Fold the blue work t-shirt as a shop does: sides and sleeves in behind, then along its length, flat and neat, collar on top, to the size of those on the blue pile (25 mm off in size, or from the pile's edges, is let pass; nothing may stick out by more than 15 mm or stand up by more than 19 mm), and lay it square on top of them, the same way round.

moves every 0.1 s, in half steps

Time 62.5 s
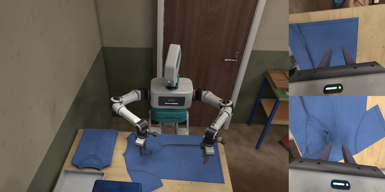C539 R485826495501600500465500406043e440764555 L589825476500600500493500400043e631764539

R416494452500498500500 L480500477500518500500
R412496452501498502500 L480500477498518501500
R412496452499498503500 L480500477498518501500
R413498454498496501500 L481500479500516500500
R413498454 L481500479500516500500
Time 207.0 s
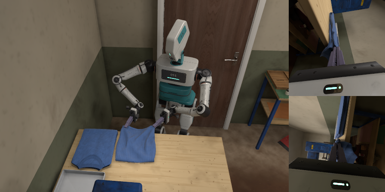C539 R451836563459503409500600504004e431785658 L507835563432503427499400497003e602797567

hold
hold
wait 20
R502500499497500499500 L502500496498500501500
R504500500496500500500 L502500492496500500500e511510503
R504500500496500500500 L501500490496500500500e516516504
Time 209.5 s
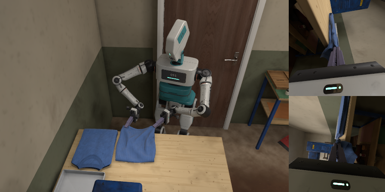C539 R451836563459501409500600501004e432786658 L507835562432502427499400498003e603798567

R504500500496500500514 L502500492496500500515e514512504
R502496499 L501494495e508504502
R500492500500500500522 L501492497498500501523
R500490500500500500500 L500492500
R500494504500500500523 L502494503
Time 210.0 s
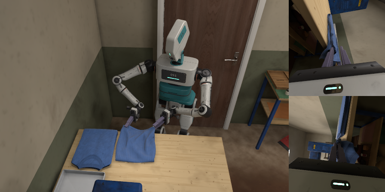C539 R452834563459500409500600500005e432786658 L508833561432500427500400500026e605799568

R502496511 L505496509
R505498520498500501514 L508500514500500500503
R508502525 L511502519
R509502527500500500504 L510502522500500500504
R509502532 L507502524
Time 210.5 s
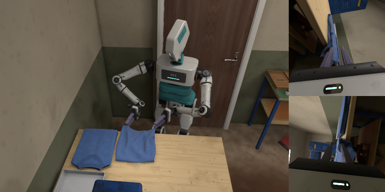C539 R454834569459500409500600500032e431787660 L510833566432500427500400500033e606801568

R511504535500500500505 L505502525500500500505e502520511
R514506536e499516526 L504506526e507532517
R515508533500500500512e501522530 L503512524500500500512e512536521
R514512524e505520516 L498516520e504530519
R514518515498500501519 L495522515500500500519
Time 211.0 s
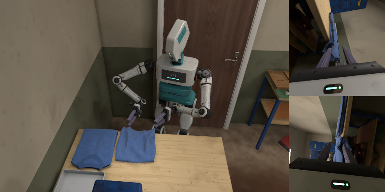C539 R457836577459500409500600500060e431791666 L510836572432500427500400500060e607808573

R512526509 L492528510
R510534506500500500515 L491534505500500500515
R507532500 L491534501
R504528495500500500512 L492530498500500500512
R502526492 L494526494
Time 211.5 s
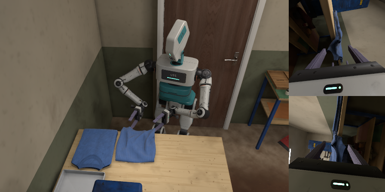C539 R459845578459499409499600499095e434797664 L508845573432499427500400500096e605813576

R502522492 L494522494
R501512495 L495512496
R502504499 L499504498
hold
hold
R496498489502500499503 L493496488500500500503e493488492
